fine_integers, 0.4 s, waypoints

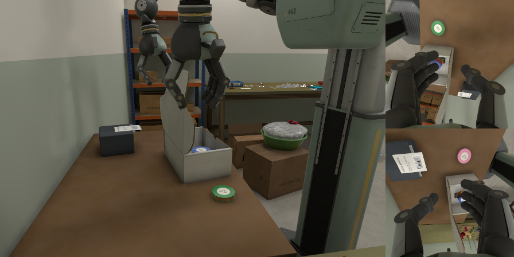R 529 -226 246, -9 16 -98, -100 -2 9, 40, tips 0 -30 145, 23 28 146, 0 28 146, -23 28 147. L 524 153 245, -9 -18 -98, 100 0 -9, 40, tips 0 30 145, 23 -28 146, 0 -28 146, -23 -28 146. Base. Camera 693 623 340, -31 -90 -30, -95 33 1
52914,-22577,24558,-21925,21554,2778,4023,0,-2967,14475,2303,2769,14633,0,2826,14638,-2303,2783,14674,52394,15283,24538,21552,21756,-2893,3964,0,2969,14476,2303,-2802,14643,0,-2765,14650,-2303,-2815,14650,0,0,0

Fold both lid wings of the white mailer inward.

52979,-19837,21564,-21923,21555,2783,1680,0,-1733,14475,2303,1916,14633,0,1554,14640,-2303,1966,14676,52613,12537,21566,21546,21750,-2905,2873,0,2638,14476,2303,-2436,14644,0,-2400,14652,-2303,-2448,14652,-4,3,-3
